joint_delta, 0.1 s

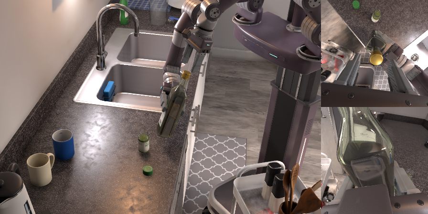R joints 0 72 21 71 -61 -70 -3, 600 -9 154, 54 82 -21, 83 -48 29, 66. L joints -21 28 12 83 0 39 -162, 545 10 350, 28 -10 -96, -6 -99 9, 55. Torso joints 937. Camera 1500 1155 1189, -48 -67 -57, -82 57 2

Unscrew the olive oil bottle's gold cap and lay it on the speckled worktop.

R501498501502500498498490 L496509507500498484506500
